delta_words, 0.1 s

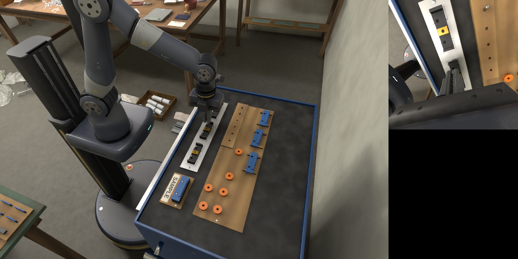R 6 629 616, 0 100 0, 93 0 -38, 4. Base. Camera 678, -5 74 67, 100 7 0

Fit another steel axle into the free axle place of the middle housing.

R down 5 close 4
